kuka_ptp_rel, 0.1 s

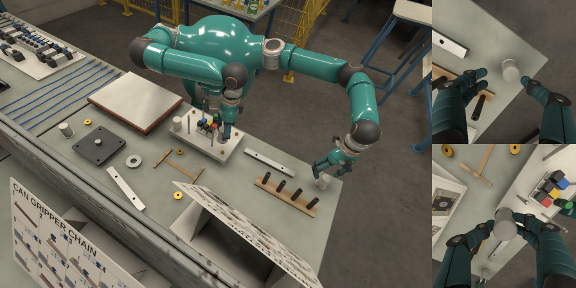R joints 131 32 -78 78 -72 95 65, 487 55 172, 1 -2 -100, -98 -17 -1, 26, tips 0 -22 145, 12 22 146, -12 21 146. L joints 101 85 -74 76 -80 91 108, 551 452 86, 0 0 -100, -5 100 0, 57, tips 0 38 145, 12 -36 147, -12 -36 146. Torso joints 409. Base. Camera 1008 22 765, -62 1 -79, -9 99 8

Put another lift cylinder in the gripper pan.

R: PTP_REL {A1 -1.31, A2 -0.35, A3 -0.56, A4 0.96, A5 -1.19, A6 -1.21, A7 -1.23}
R: GRIP(11.7)
L: PTP_REL {A1 -0.03, A2 0.09, A3 0.01, A4 0.08, A5 0.03, A6 -0.03, A7 -0.01}
L: GRIP(57.1)
